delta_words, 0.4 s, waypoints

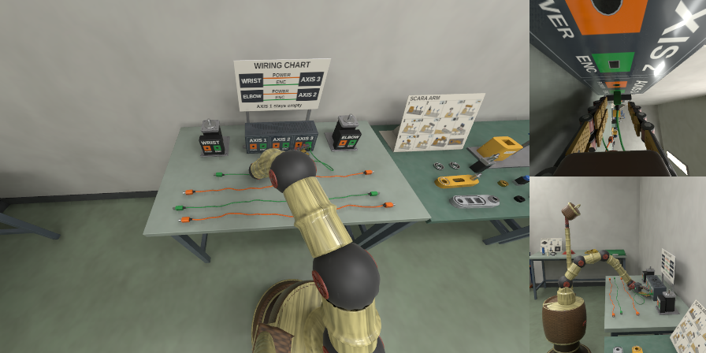R 208 647 657, 87 0 49, 0 -100 0, 42. Camera 702, 0 80 60, 100 0 0

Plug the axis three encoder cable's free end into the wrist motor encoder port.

R left 75 up 49 near 58 tipnear 15 ccw 14 tipleft 13
